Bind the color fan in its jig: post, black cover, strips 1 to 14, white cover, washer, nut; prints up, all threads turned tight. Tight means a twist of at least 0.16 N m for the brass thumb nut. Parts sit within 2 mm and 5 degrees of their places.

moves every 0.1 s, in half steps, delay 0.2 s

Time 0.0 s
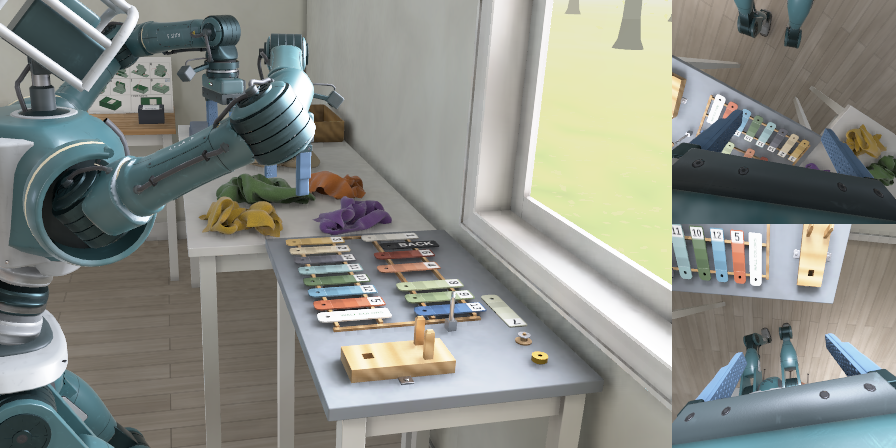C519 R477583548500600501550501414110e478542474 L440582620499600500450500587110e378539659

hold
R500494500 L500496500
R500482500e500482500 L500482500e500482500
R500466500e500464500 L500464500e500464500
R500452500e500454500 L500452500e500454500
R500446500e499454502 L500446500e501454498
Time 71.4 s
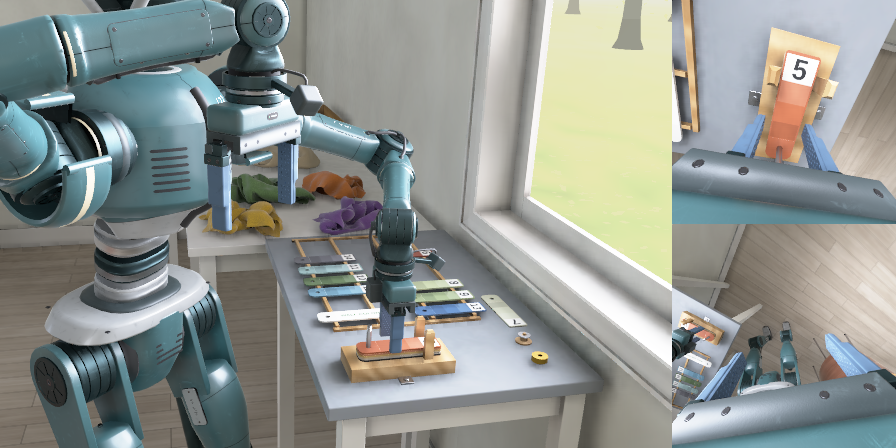C519 R474563451501600501447501415110e409523415 L524651541500600500521500402052e525583615

L513496604
L513502608
L513504608
L515506607
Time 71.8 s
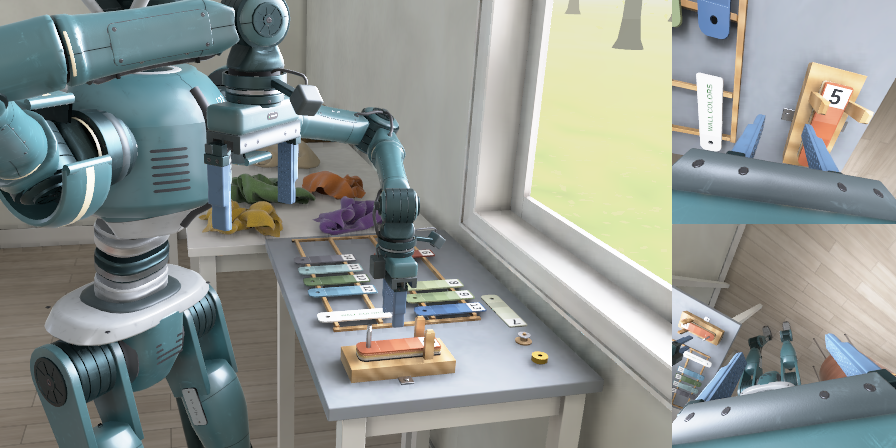C519 R474563451501600501447501415110e409523415 L526649561500600500521500402052e515573632

L514506606
L513508608
L515508607
L515506607e444454535
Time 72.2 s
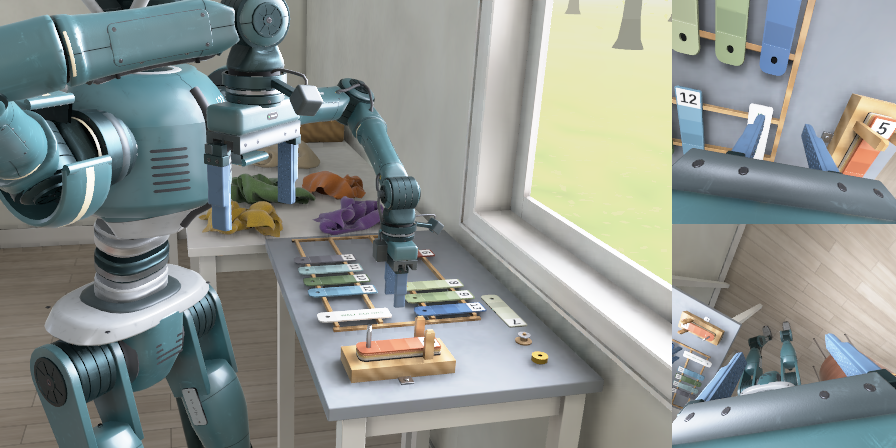C519 R474563451501600501447501415110e409523415 L529650584500600500521500402052e503560645

L514506606e449458526
L514506606501500498500e454460520
L513508608
L514508606
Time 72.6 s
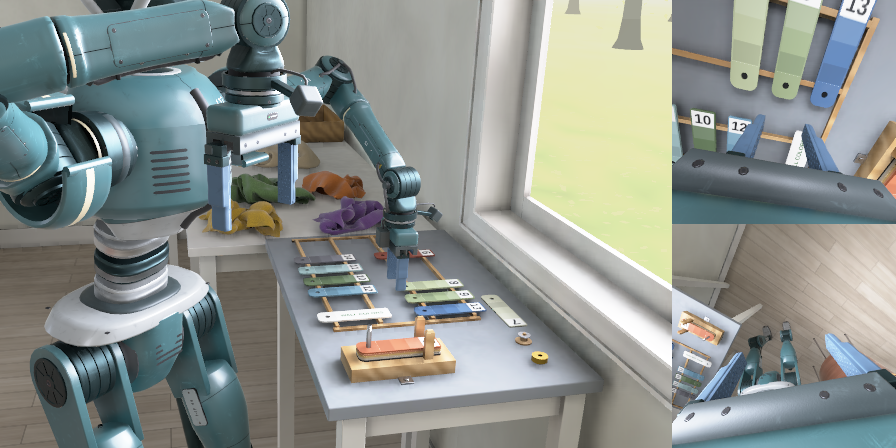C519 R474563451501600501447501415110e409523416 L532651606500600500521500402052e492551650

L514506606
L514506606
L513508608
L513506608e485500506
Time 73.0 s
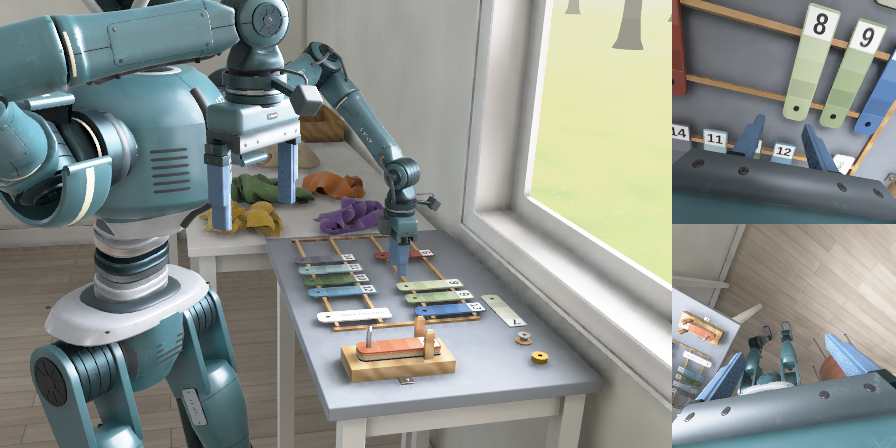C519 R474563451501600501447501415110e409523416 L534653629500600500521500402052e486545652

L514506609e490510506
L514506606
L513510604
L512512596
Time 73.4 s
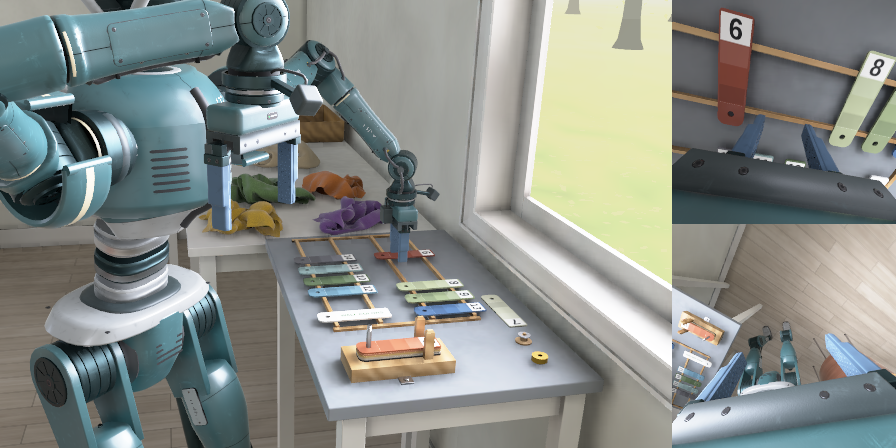C519 R474563451501600501447501415110e409523415 L537655652500600499522499402052e484546653

L509520569
L505524540
L502518517
hold
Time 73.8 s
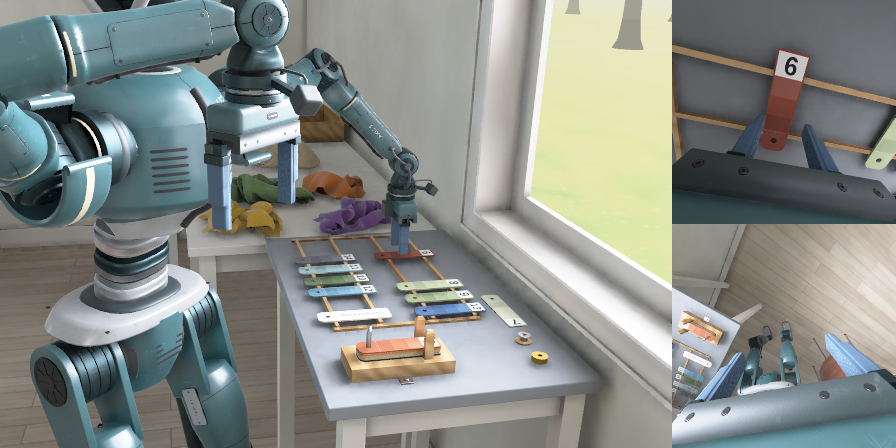C519 R474563451501600501447501415110e409523416 L539659667500600499521499402052e488551652

hold
hold
L500510500502500501500
L500518500
L501514498500500500481
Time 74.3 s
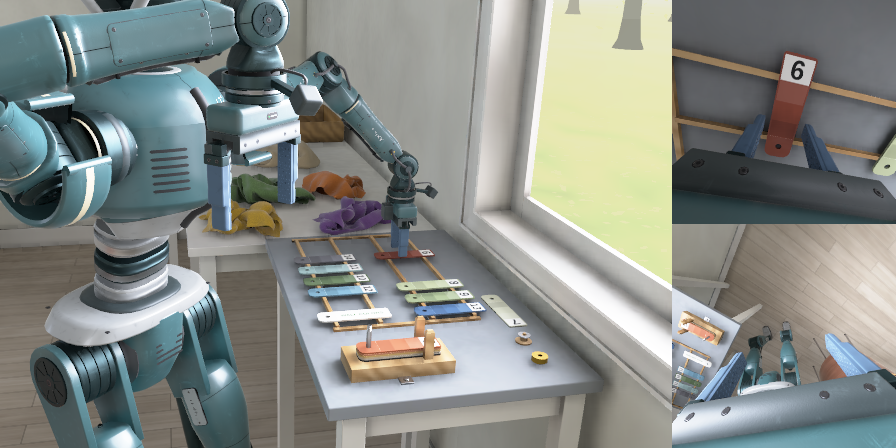C519 R474563451501600501447501415110e409523416 L539659668500600500521500402052e489552652

hold
L498500499
hold
hold
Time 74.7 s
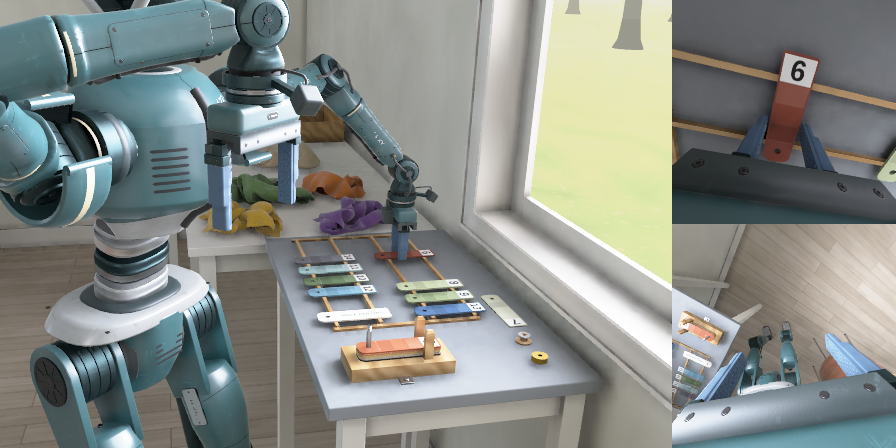C519 R474563451501600501447501415110e409523416 L539662668500600500521500402040e490552652

hold
L500500500500500500493
L500500500500500500504
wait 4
L498482492
L497466477
L494464446
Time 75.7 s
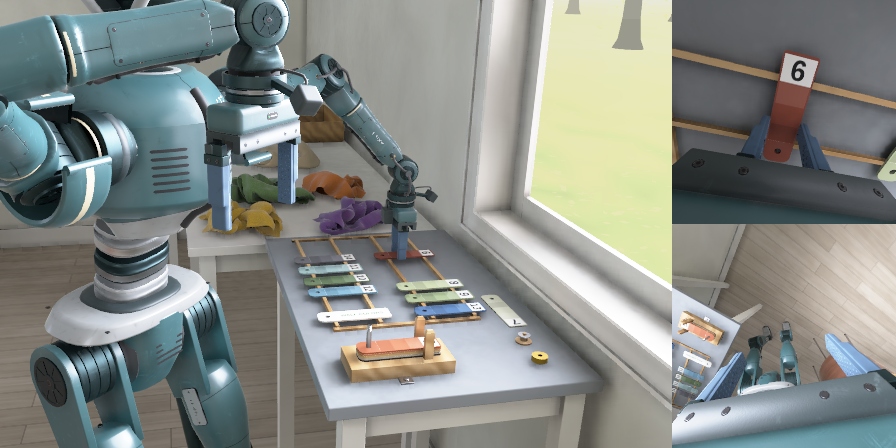C519 R474563451501600501447501415110e409523416 L539661667500600500521500402039e489552652

L490472412e479474504
L489478393e485482503
L488482390
L486484391
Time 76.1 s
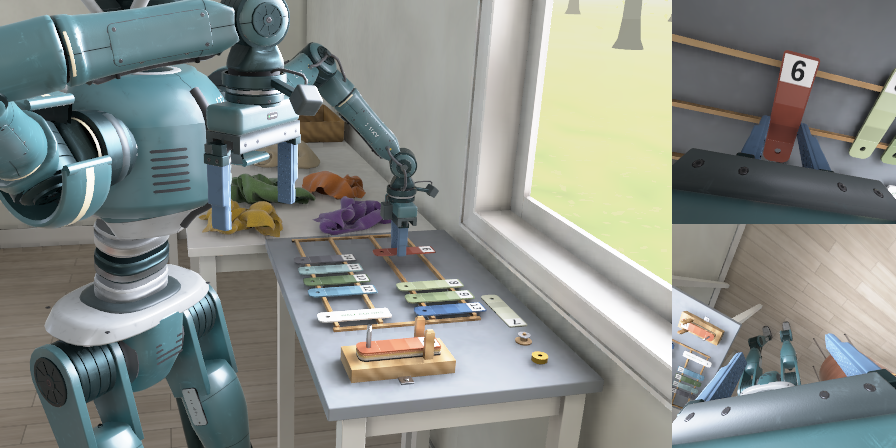C519 R474563451501600501447501415110e409523416 L537654651500600501521501402039e484546653

L486484391
L487484392
L487484389
L487484389
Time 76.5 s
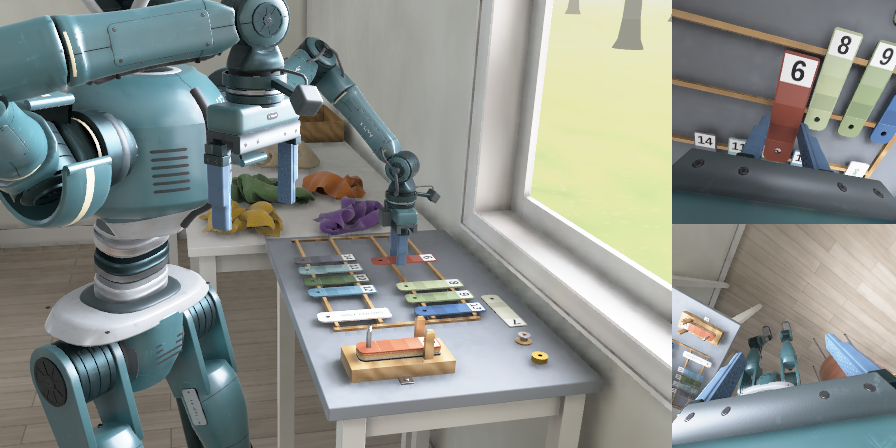C519 R474563451501600501447501415110e409523416 L534650628500600501521501402039e485544652

L487484392
L487484392
L486482391
L486482391
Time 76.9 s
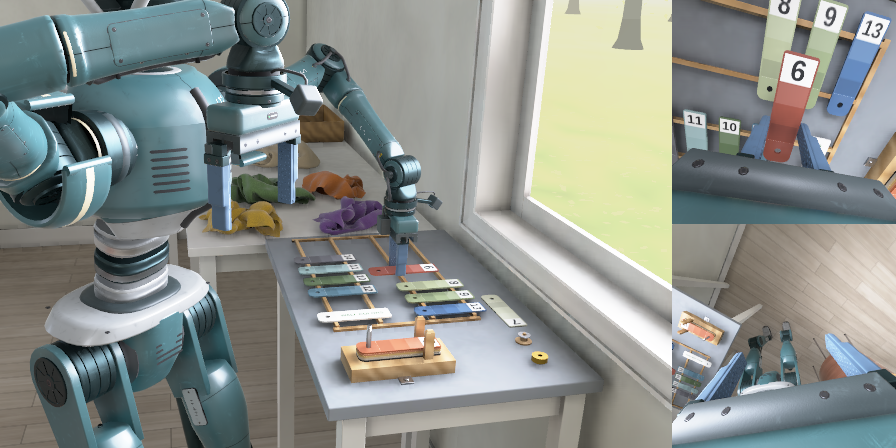C519 R474563451501600501447501415110e409523416 L532647605500600501521501402039e491549650

L487482389497500501500
L488484390
L487484392
L486484391
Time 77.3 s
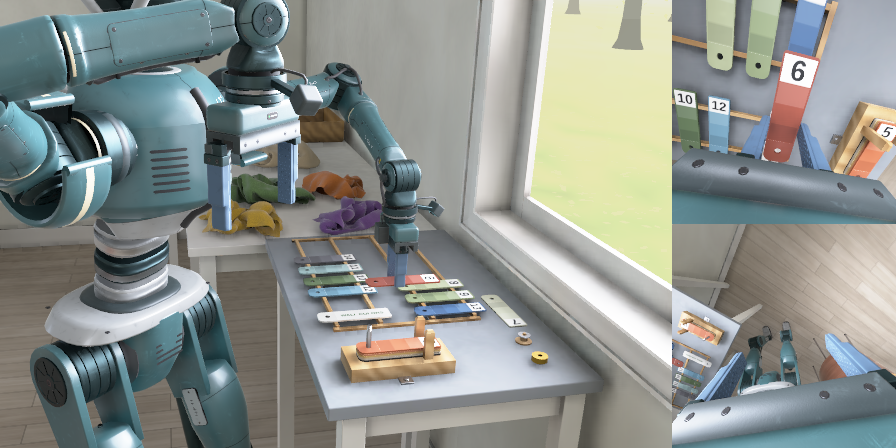C519 R474563451501600501447501415110e409523416 L529643581500600500521500402039e502559645

L487484389e569558431
L486486391
L487486392
L486496403
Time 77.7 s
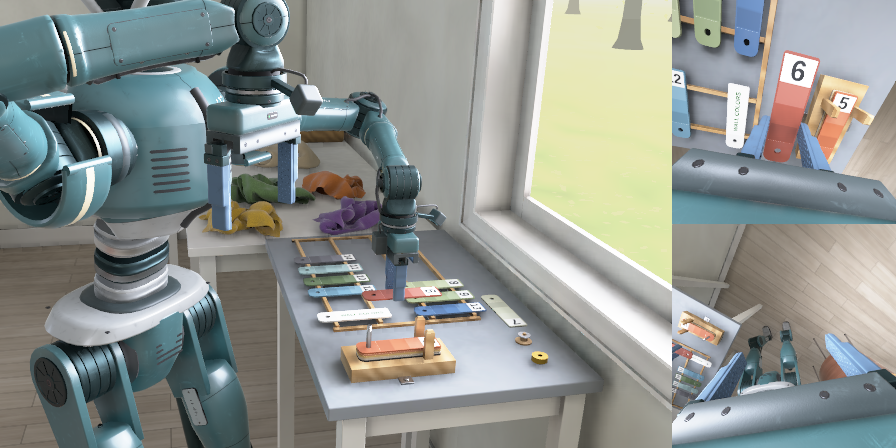C519 R474563451501600501447501415110e409523416 L526640558500600500521500402039e517572631

L490502416
L493506443
L495508465
L497508485
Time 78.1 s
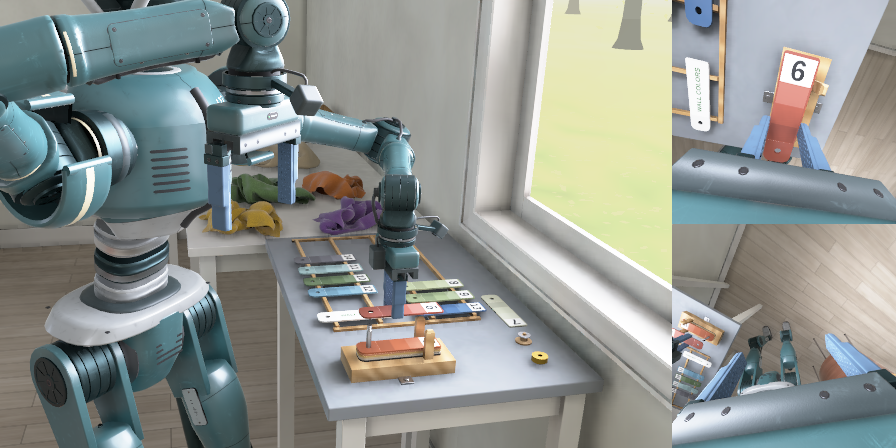C519 R474563451501600501447501415110e409523416 L524639541500600500521500402039e525580615

L500510496
hold
hold
hold
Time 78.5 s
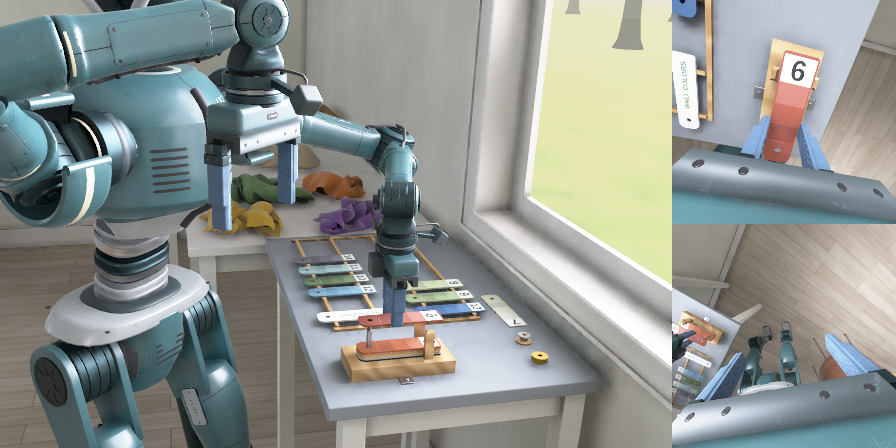C519 R474563451501600501447501415110e409523416 L524641539500600500521500402039e526582613

L499504502
L499510502
L500520500
L498528499
L500520500
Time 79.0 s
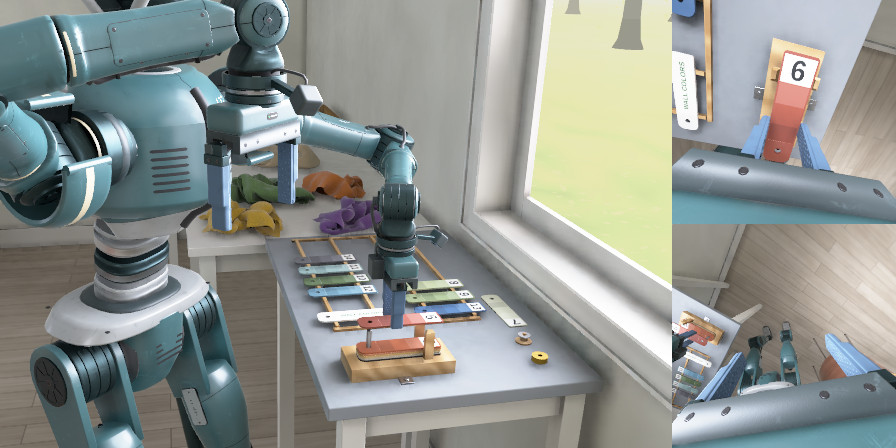C519 R474563451501600501447501415110e409523415 L524643539500600500521500402039e525583614

L500508500
hold
hold
L500514500
